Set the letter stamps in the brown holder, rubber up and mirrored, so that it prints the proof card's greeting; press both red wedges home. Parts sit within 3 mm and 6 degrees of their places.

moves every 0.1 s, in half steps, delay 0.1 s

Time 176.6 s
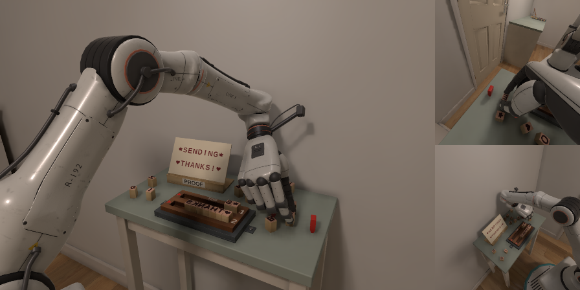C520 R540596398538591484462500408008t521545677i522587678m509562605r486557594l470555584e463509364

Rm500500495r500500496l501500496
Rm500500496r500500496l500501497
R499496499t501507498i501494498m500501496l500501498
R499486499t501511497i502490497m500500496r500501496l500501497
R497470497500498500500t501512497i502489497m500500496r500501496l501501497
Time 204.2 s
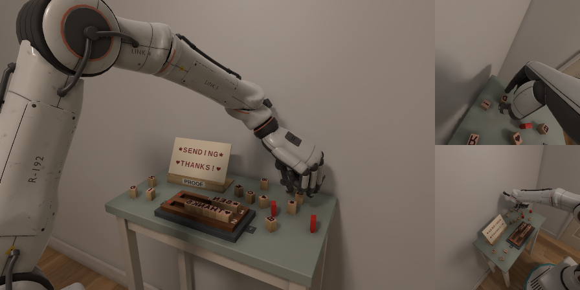C520 R553594421510598518587500450018t521539676i522593678m509562605r486557594l470556584e452496348

R499508499t500511500i501489500
R499508499t500502500i500498500
R499506499t500504499i500497499m500500497r500500497l500500498
Rm500499495r500500496l500500496
Rt500505499i500496499m500500495r500500496
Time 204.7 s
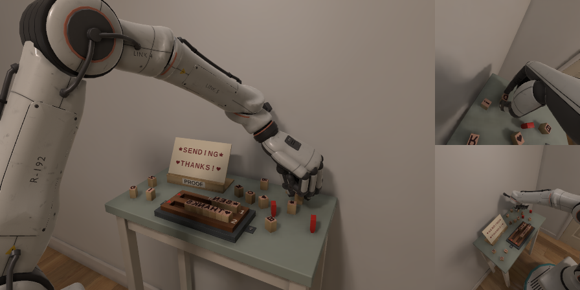C520 R553596421510598518587500450008t522546676i522587678m509562604r486557592l470556583e453496349

Rm500500496r500501496l500501497
Rm500500497l500501498
R500494497t501506499i501494499m500500497r500501497l501501498
R499484499t501510498i502491498m500500496r500501497l501501497
R493466496500496500500t501511497i502490497m500500496r500501496l501501497
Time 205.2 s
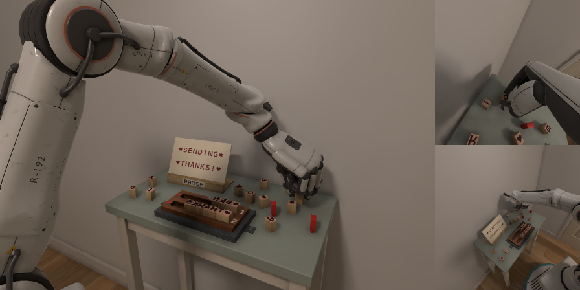C520 R553596421510598518587500450006t522546676i522586678m509562597r486558587l470557578e452496349

R480444495500486500500t501511497i502489497m500500496r499501496l500501497
R463432493501472501500i501489497m500500496r499501496l500501497
R440434490503454506500m500501496l500501497
R423450488502442507500r500502497
R416472487502436507500
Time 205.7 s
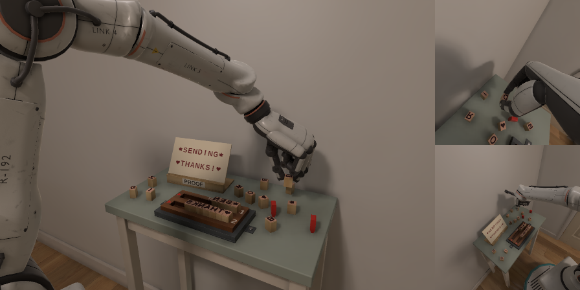C520 R542581420503598521597503475006t522547676i522585678m510563591r486559581l469559573e443490338

R416490487500436508500m500501498
R423498488500440508500
R428498492500444508500
R429500491499446507500
R430500492499446507500
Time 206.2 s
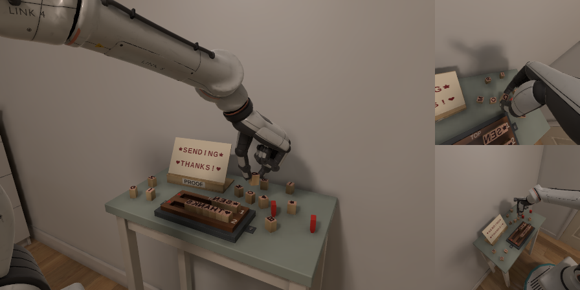C520 R519579417486598516594508532007t522547676i522585678m510564589r486561580l469559573e429487322

R428500492497444509500
R423500494496442507500
R421500494496442507500
R428506495495446509500
R440514496496456507500
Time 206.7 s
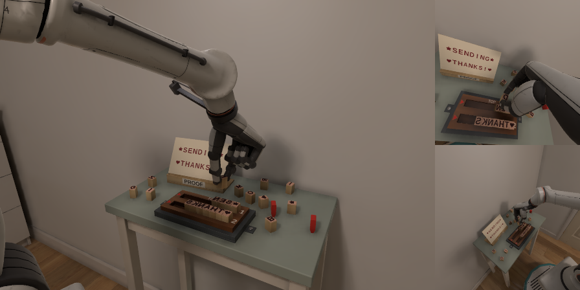C520 R496579414476597500560515578007t522547676i522585678m510564589r486561580l469559573e424486316

R465530497499474507500
R484540496500488506500
R496538499
R499522499
R499510499
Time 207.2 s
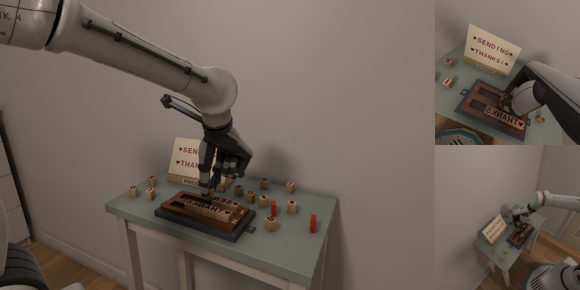C520 R491587414474596496549517585007t522547676i522585678m510564589r486561580l469559573e426486318

hold
hold
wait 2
R501502496
R505504494501502499500
R507506493503502497500
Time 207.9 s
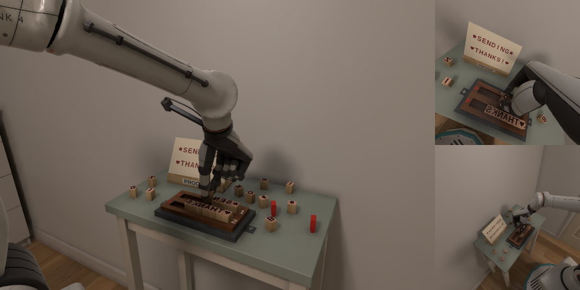C520 R492588413474596496550517585007t522547676i522585678m510564589r486561580l469559573e426486318

R506506497
R501508501
R499508499506500497500
R496506493514500494500
R495504487521500490500
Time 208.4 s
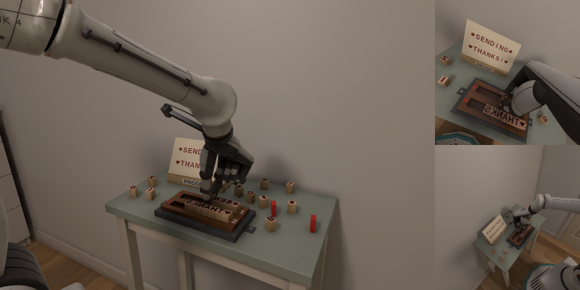C520 R492590413477597502550510586007t522547676i522585678m510564589r486561580l469559573e424486317

R495502485521502487500
R497502489514502491500
R500502494
hold
hold
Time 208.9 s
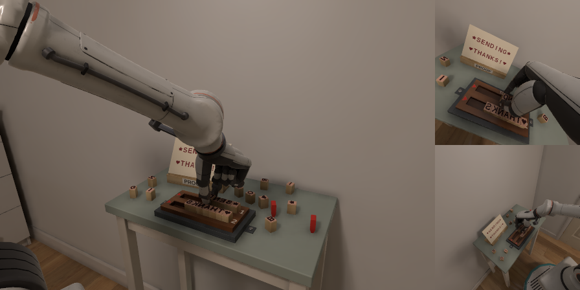C520 R492591412483598513551498586006t522547676i522585678m510564589r486561580l469559573e419487312

hold
R500502497t501506498i501494498
Rt500501500i500499500
R501500499t500499500i500501500
R500498500t500498500i500501500
R501498501t500497500i500501500
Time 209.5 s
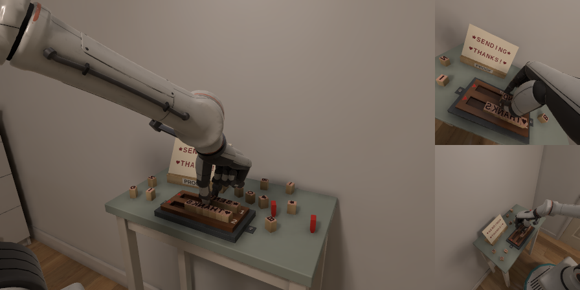C520 R492591412483598513551498586008t522547676i522587679m510564589r486561580l469559573e419487313

R501496501t500496500i500502499
R500486500t499493500i499505499m500500503r500498503l500499502
R499476499t499496500i499503500r500498506l500500504
R496466502t500493500i499506500m499498509r500499504l500499505
R489462506500498497500i500505500m499499505r500499509l500499505
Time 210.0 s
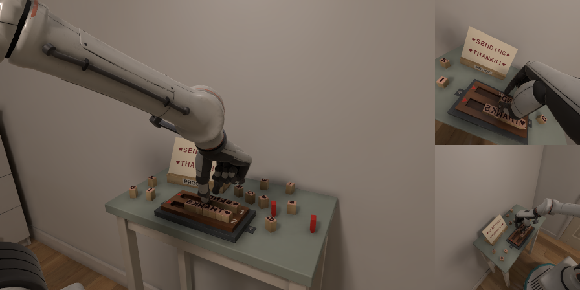C520 R492589412483598513551498586017t521540676i522592678m510564591r486559583l469559575e419487312

R465472517498496496500m499499509l501497507
R439490527496494493500m500499508r500499507l502497505
R416498536493492490500l501499504
R401498544493490490500
R395498547494490489500m500501502
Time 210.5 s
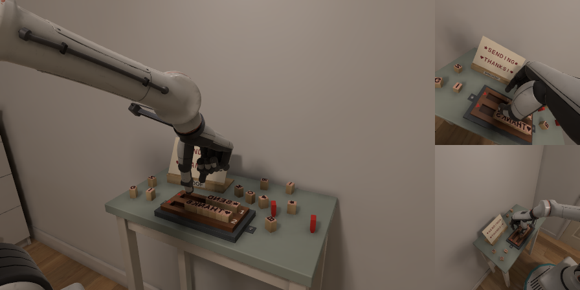C520 R480584418488599508548498588022t521536676i522597678m509561603r486557593l470555583e415488305

R395498547494490489500
R401500544494490492500
R411506539496490493500
R434520526498494496500
R462530514499496499500
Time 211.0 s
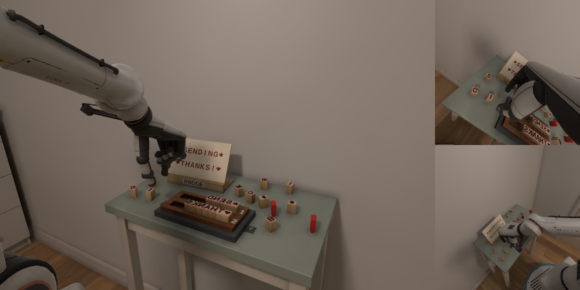C520 R453584429499600501539500592023t521536676i522597678m509562605r486557593l470556584e421488301

R485530505
R497520500
hold
R501502499
hold
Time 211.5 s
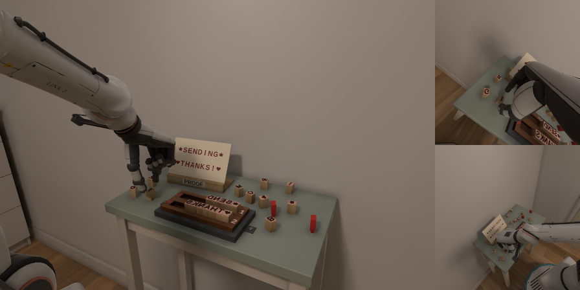C520 R448590431500600500538500593023t521536676i522597678m509562605r486557593l470556584e423488304

hold
hold
R501502499
R499506499t500503500i500497500m500500498r500500498l501500498
R499508499500502500500m500500501r500500501l501500500
R499510499t500502500m499500500r500500499
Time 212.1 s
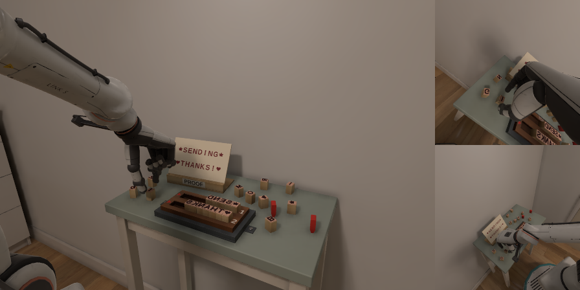C520 R448591431500600500538500593022t521536676i522597678m509562604r486557593l470556584e423487305

R501510499t500500501m500500502r500500501l500500501
R501510499t500501500i500499500m500500501
R501510499t500503499i500497499m500500497r500500498l500500498
R500510497t500504500i500496500m499500500r500500501l500500501
R500510497t500508500i500492500m500500501r500500501l500500501
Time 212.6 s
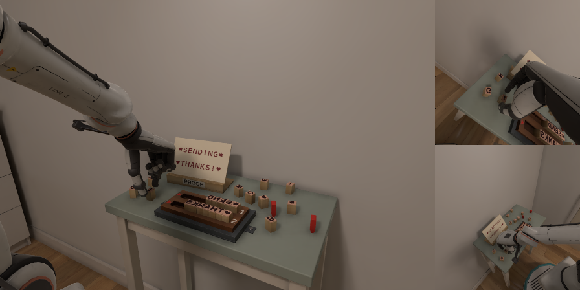C520 R448594431500600500539500592016t522540676i522593677m509562604r486557592l470556583e423487306

R501510499t500509501i500491501
R500508500t500501500i500499500
Rt500502499i500498499m500500497r500500497l501500497
R501500499m500500495r500500496l501500496
Rt500505499i500495499r500500496
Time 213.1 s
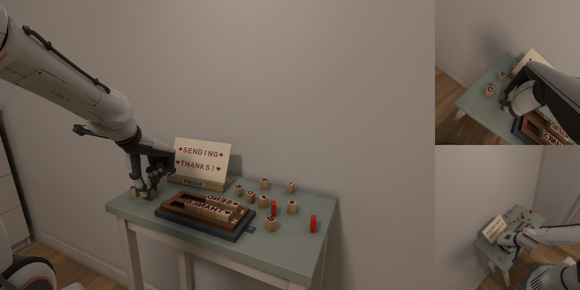C520 R448596431500600500539500592008t522545676i522587678m509562605r486557593l470556584e424487307

Rm500500496r500501496l500501497
R501492499t500507499i501493499m500500496l500501497
R503482497t501511497i502490497m500500496r500500496l500501497
R514468494499502501500t501512497i502489497m500500496r499501496l500501497
R535454486496504502500m500500496r499501496l501501497
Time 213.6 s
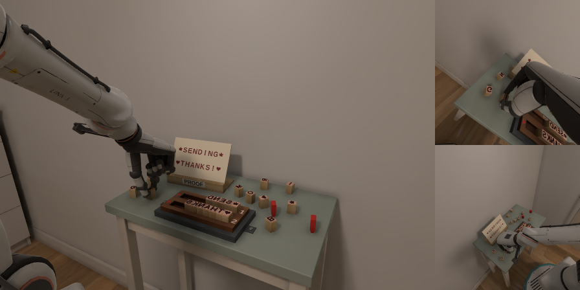C520 R448595431500600500539500592006t522547676i522586678m509562598r486558587l470557578e423487306

R564456476492506503500m500500496r500501496l501501497
R591474465490508505500m500500496r500501496l500501497
R608492459487510505500m500501496
R615500457486512506500
R608500459486512506500m500501498r499502499l500501499
